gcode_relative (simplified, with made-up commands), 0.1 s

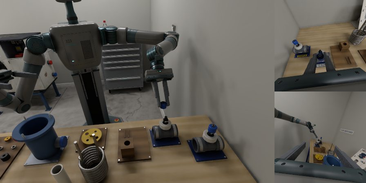R 426 -286 292, 53 84 -7, 84 -52 14, 128. L 729 276 168, 70 -22 -68, -30 -95 0, 29. Base. Camera 1167 -31 568, -78 32 -53, 41 91 -5

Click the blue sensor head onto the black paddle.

T2 G91 G1 X3.2 Y-1.0 Z-0.1 A0.0 B0.0 C0.0 S0.0
